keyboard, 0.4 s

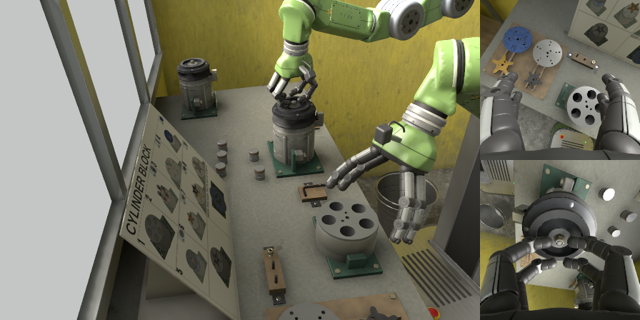R 102 462 933, -7 98 16, -92 0 -39, 20, tips 19 -18 130, 18 18 130, -18 12 130, -18 -13 130. L 180 438 472, -49 84 -24, -48 -3 87, 126, tips 18 74 147, 18 -74 147, -18 -74 147, -18 74 147. Base. Camera 637, -4 57 82, 100 8 0

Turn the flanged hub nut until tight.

R> a9 f1 s12 q48 x1 thumb -1 1 1 index 0 -2 1
